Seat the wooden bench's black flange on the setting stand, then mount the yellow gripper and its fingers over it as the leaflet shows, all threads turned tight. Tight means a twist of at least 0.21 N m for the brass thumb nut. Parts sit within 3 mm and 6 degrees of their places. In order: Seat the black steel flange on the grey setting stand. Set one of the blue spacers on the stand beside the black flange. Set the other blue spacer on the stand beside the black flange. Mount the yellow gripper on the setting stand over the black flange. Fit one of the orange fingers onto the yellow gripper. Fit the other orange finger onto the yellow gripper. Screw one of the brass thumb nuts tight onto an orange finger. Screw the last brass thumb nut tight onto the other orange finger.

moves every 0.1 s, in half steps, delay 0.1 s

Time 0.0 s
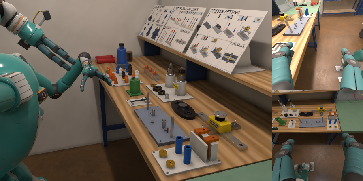C521 R445541438569567527534502406126t500425646i512574647m488574647e400553367 L446606552537545418407511464126t500575645i512426647m488426647e373632605

hold
L498490499
L492476497
L488458496
L484444495
L484444495
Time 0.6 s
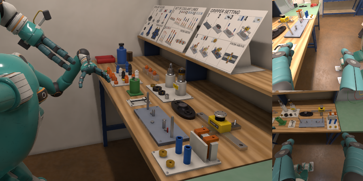C521 R445541438569567527534502406126t500425646i512574647m488574647e400553367 L444600552537545418407511464126t500575645i512426647m488426647e374630607

L486454495
L492472497
L496488499
hold
hold
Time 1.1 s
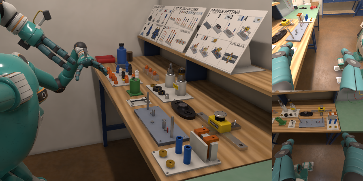C521 R445541439569567527534502406126t500425646i512574647m488574647e400553367 L442591551537545418407511464126t500575645i512426647m488426647e378624610

hold
B504499499
B515498495
L504502501 B530495491
B543493487
B553491484
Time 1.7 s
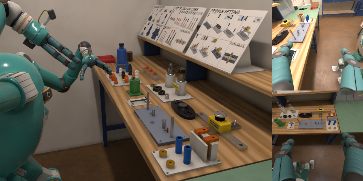C521 R451541439570567525533502405126t500425646i512574647m488574647e404553368 L450591551535545418407511466126t500575645i512426647m488426647e386624611

B558490482
B557490482
B553491484
B545493487
B533495490
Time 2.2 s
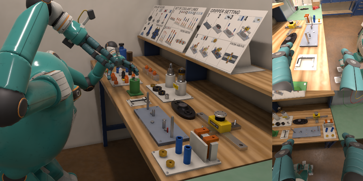C521 R479542439571567521527502404126t500425646i512574647m488574647e426553371 L485591552530545416405510472126t500575645i512426647m488426647e423624615

B518497494
hold
hold
hold
hold
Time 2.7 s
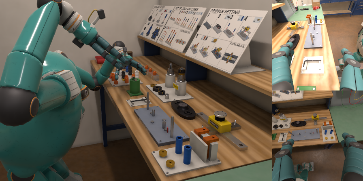C521 R484541439572567520525502403126t500425646i512574647m488574647e432553372 L491591551528545415404511474126t500575645i512426647m488426647e434624616

hold
hold
hold
R511512515496496502500t500503500i500497500m500497500 L509498504500490520500t500497500i500504500m500504500
R528524533489492505500t500511500i500489500m500489500 L524498508500476544500t500488500i500512500m500512500
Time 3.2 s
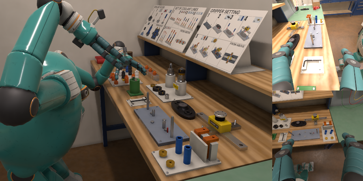C521 R484542439571567520525502403126t500425646i512574647m488574647e432553372 L492591551528545415404509473126t500575645i512426647m488426647e434624616

R548538553481486506500t500507502i500495501m500495501 L533498512499462566500t500488500i500512500m500512500
R560550567476478509500t500501499i500499499m500499499 L539498514499452579500t500490500i500511500m500511500
R564556575472474512500t500501499i500497499m500497499 L539498514501442583500t500493500i500504500m500504500
R568556577469470512500i500497499m500497499 L536498512504436582500t500494500i500504500m500504500e541434508
R568556577471468513500t500503500i500496500m500496500 L533500512504432580500t500495500i500504500m500504500
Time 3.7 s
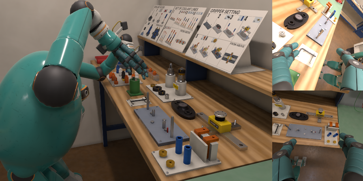C521 R498555456562577517543485411115t500433646i512565647m488565647e454544377 L501591555524565428438453437102t500560646i512440647m488440647e442610621

R569558578471466513500t500506501i500495501m500495501e636508575 L535500510504428575500t500501500e531426508
R566558578471464516500t500516503i500487502m500487502e618516579 L533500512505424571500t500500499i500503500m500503500e525420511
R566558578471460516500t500502500i500498500m500498500 L532500511508422568500t500503500i500501500m500501500e526424502
R566560578473458517500t500497499i500503499m500503499 L532504511509418562500t500493500i500506500m500506500e523424499
R568560577475458517500i500507499m500507499e572524580 L533504509511414555500t500498500i500501500m500501500e526426492
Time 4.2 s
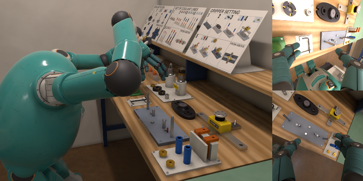C521 R516571477543589512573473438098t500442647i512557648m488557648e490547398 L510592558516584447529445422097t500559646i512444647m488444647e451590622

R568560577477458518500t500496499e556518579 L533506509513412554500t500492500i500505500m500505500e525428486
R568558577480456517500e551520582 L533508509513410549500t500501500i500498500m500498500e529438477
R569558578481456519500 L532512511516406542500e525440476
R569560578484458518500 L531518508517406537500e527450470
R568562577487458518500 L527520507518412530500e524452471
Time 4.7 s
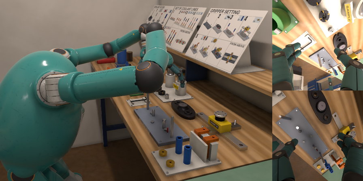C521 R534589498522597506595480478109t500436646i512563647m488563647e507554421 L519595561509596472595484473092t500555646i512446647m488446647e458572618

R569564575490458517500 L521526505517422525500e520464473
R567564574491462516500 L512522504514440515500e514480481
R566560573494466515500 L506516502508462509500
R554556562496472512500 L503512500505482504500
R543544546498478509500 L501502498
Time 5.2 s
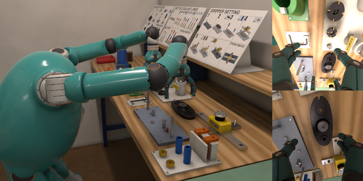C521 R551607518503600501599497514109t500436646i512563647m488563647e515562449 L523601563502599488596501527093t500556646i512445647m488445647e463564612

R528530526499486504500
R513518512500492503500 L498500499500500500500
R505508504
R502502501501500498500
hold
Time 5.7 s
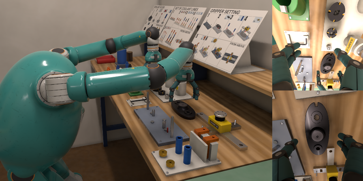C521 R555614523499600500597501524109t500436646i512563647m488563647e514566461 L523601563503599489596501528093t500556646i512445647m488445647e463564611

hold
hold
R500516500t500506500i500496500m500496500
R498532499500502500500
R500546497i500496500m500496500
R501552498i500496500m500496500
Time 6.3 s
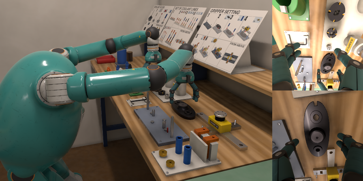C521 R555617523500600500597500523103t500440646i512560647m488560647e515567460 L523601563503599488596501528093t500556646i512445647m488445647e463564611

R500546500i500496500m500496500
R500530500498500499500t500501500i500496500m500496500
R500514500t500502500i500496500m500496500
Rt500503500i500496500m500496500
Rt500503500i500496500m500496500
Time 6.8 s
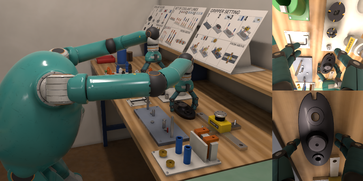C521 R555627523500600499597500522095t500443646i512555647m488555647e515572460 L523601563503599488596501528093t500556646i512445647m488445647e463564611

R500500500t500503500i500495500m500495500
Rt500503500i500495500m500495500
Rt500503500i500495500m500495500
Rt500504500i500495500m500495500
Rt500505500i500496500m500496500
R498500499t500516500i500488500m500488500
R490498493t500526498i500480499m500480499
R482496487t500528497i500478498m500478498
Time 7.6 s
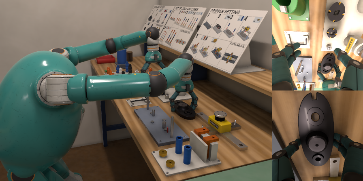C521 R555627523500600499597500522084t500448646i512549647m488549647e515572460 L523601563503599488596501528093t500556646i512445647m488445647e463564611

R477496483500504500500t500527496i500474497m500474497
R479494482500508500500t500526497
R487494488499518502500
R496494495500530500500
R505494506500542500500
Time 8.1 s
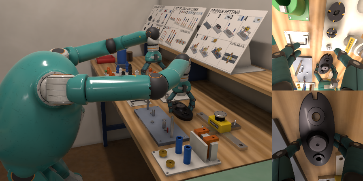C521 R551627520500600499599500516081t500450646i512549647m488549647e515573454 L523601563503599488596501528093t500556646i512445647m488445647e463564611

R512494514502552501500
R513494522503556500500
R514494525501556498500t500529497i500477498m500477498
R514494525501556498500
R517492525501556498500
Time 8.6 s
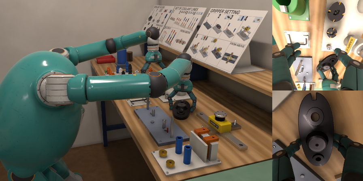C521 R554627523500600500596500472081t500449646i512547647m488548647e515573459 L523601563503599489596501528093t500556646i512445647m488445647e463564611

R517492525501556498500
R515492523500556500500
R516492519500554500500
R515492513501554498500
R512492507501556498500
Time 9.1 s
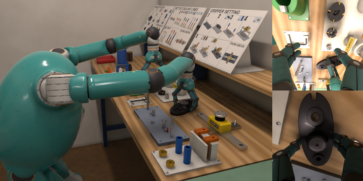C521 R558627529499600499570500429081t500449646i512548647m488548647e513572469 L523601563503599488596501528093t500556646i512445647m488445647e463564611

R509492502501556498500
R504492501500556500500
R500492500500556500500
R496492499500554500500
R492492497501554498500
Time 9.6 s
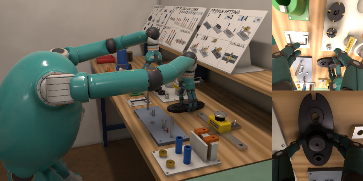C521 R560627530500600500526500403081t500449646i512548647m488548647e512571473 L523601563503599488596501528093t500556646i512445647m488445647e463564611

R488494496501556498500
R482494494500556500500
R473494493502556501500
R464494491502556501500
R457494488500556500500
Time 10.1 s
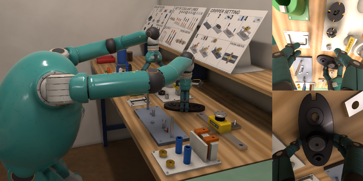C521 R557627529500600500476500403081t500449646i512547647m488548647e514572467 L523601563503599488596501528093t500556646i512445647m488445647e463564611

R456496485500554500500
R464496481502554501500
R477496478502556501500
R492496477500556500500
R508496476500556500500
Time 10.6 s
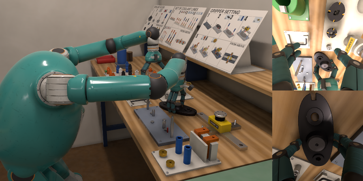C521 R548626525500600500432500426081t500449646i512547647m488547647e515574457 L523601563503599488596501528093t500556646i512445647m488445647e463564611

R515496479500554500500
R516496482500550500500
R514496488500542500500
R510496493500534500500
R501500498500520500500
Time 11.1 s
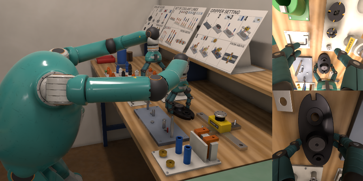C521 R550626520500600500407500463081t500449646i512547647m488548647e515574454 L523601563503599488596501528093t500556646i512445647m488445647e463564611

R496502502
R493502502
hold
hold
R496502502
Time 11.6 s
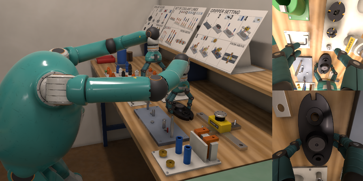C521 R550626520500600500404500471081t500449646i512547647m488547647e515574454 L523602563503599488596501528093t500556646i512445647m488445647e463564611

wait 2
Rt500515500i500489500m500488500 L512504484t500499500i500501500m500501500
R497502500t500501500i500500501m500500501 L526512467
R501502488504500501500t500499500i500502500m500502500 L542522446
R508502472508500503500t500498500i500503500m500503500 L554530433
R517502453512500504500t500497500i500504500m500504500e499516450 L560534422
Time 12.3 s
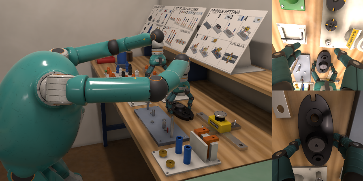C521 R551626519500600502404500471086t500446646i512549647m488549647e515574453 L530605554502599488596501528092t500555646i512446647m488446647e468565604

R521500448515498506500t500495500i500506500m500506500 L562536422
R518500456512498504500t500497500i500506500 L561540423
R511500471508498503500t500499500 L556546430
R505502486 L541552448498498499500
L525554469
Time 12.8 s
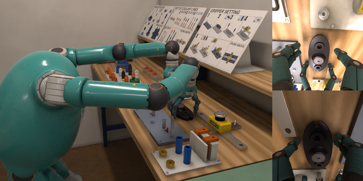C521 R555626508495599511405499470095t500443646i512556647m488555647e514577441 L545617534502599488596502528092t500555646i512446647m488446647e478567578

R500500500 L514548488
L505536496
R500500500501500498500i500500499 L502520501
hold
L500500500
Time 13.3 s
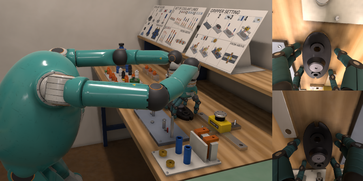C521 R555626508496599512405499470095t500443646i512556646m488555647e514577440 L547626531502599488596501529092t500555646i512446647m488446647e479572572

hold
Rt500505500i500494501m500497500 Lt500497500i500504500m500504500
Rt500512500i500486501m500489500 Lt500489500i500511500m500511500
Li500511500m500511500
Rt500508500i500488500m500489500 Lt500491500i500511500m500505500
Rt500494500i500501500m500500499 Lt500506500i500505500m500498500
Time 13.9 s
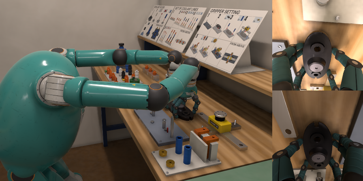C521 R555626508496599512405499470078t500452646i512546647m488548647e514577440 L547626531503599488596501529076t500547646i512455647m488451647e479572572

Rt500505500i500497500m500492500 Lt500501500i500503500m500504500
Rt500517499i500490500m500484499 Lt500489499i500510499m500513499
Rt500526497i500481498m500478498 Lt500476497i500519497m500521498
Rt500523497 Lt500476497i500521497m500522498
Rt500527495i500478496m500473496 Lt500473495i500525496m500526497
Rt500528495 L502498501
R502494501 L502492501m500526497
R502486501i500478497 L502484501
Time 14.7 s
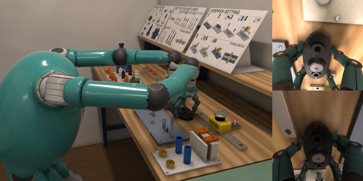C521 R555626508496599512405499470073t500454646i512542646m488546647e514577440 L547626531502599488596501529073t500545646i512458646m488453646e479572572

R500476500 L502474501
R496466499 L498464499
R489460492 L490460490
R481456481 L481454481
R471458469500500500500 L471456469500500500500
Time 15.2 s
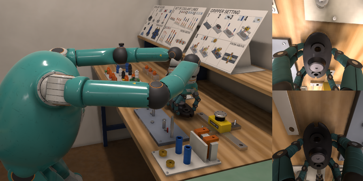C521 R554622508496599512405499470073t500453646i512541647m488546647e514575439 L547621531502599488596501529073t500546646i512458647m488453647e479570572

R459464458 L462464457
R449472448 L452472447
R444476441 L448474442500500500500
R442480437499500502500 L445478437
R442484437 L445482437
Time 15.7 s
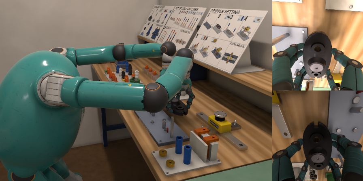C521 R544614496496599512404500471073t500453645i512541647m488545647e511572424 L536613519503599489596501528073t500546646i512458647m488453647e479566574

R444486441 L448486439
R447488447 L451488445
R456490455 L460490453498500499500
R463492463 L466490462
R473494473 L474492471
